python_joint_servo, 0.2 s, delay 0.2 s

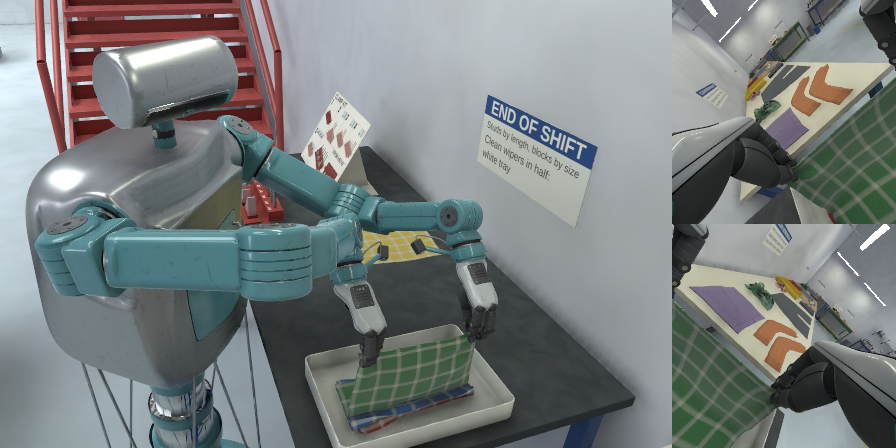R joints 107 4 -112 101 77 -104 149, 453 -69 177, 4 -7 -100, 57 -82 8, 0, tips 15 40 125, 23 49 125, 4 49 126. L joints 64 9 -34 65 54 -74 -26, 625 52 177, 5 -7 -100, -57 82 -9, 0, tips 15 -39 125, 20 -52 126, 5 -47 125. Torso joints 338. Base. Camera 577 -755 834, -23 84 -49, 96 28 2
right.servo_j([1.874, 0.076, -1.959, 1.761, 1.339, -1.807, 2.608])
right.gripper.move(0.000)
right.move_thumb(0.015, 0.040, 0.125)
right.move_index(0.023, 0.049, 0.125)
right.move_middle(0.004, 0.049, 0.126)
left.servo_j([1.119, 0.156, -0.600, 1.135, 0.950, -1.291, -0.447])
left.gripper.move(0.000)
left.move_thumb(0.015, -0.039, 0.125)
left.move_index(0.020, -0.052, 0.126)
left.move_middle(0.005, -0.047, 0.125)
torso.move(0.338)
base.move(0.000, 0.000, 0.000)

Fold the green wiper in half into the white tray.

right.servo_j([1.835, 0.111, -2.004, 1.752, 1.277, -1.763, 2.594])
right.move_thumb(0.016, 0.059, 0.118)
right.move_index(0.020, 0.037, 0.121)
right.move_middle(0.005, 0.043, 0.122)
left.servo_j([1.128, 0.098, -0.614, 1.008, 0.935, -1.211, -0.503])
left.move_thumb(0.016, -0.059, 0.118)
left.move_index(0.020, -0.039, 0.121)
left.move_middle(0.005, -0.042, 0.123)
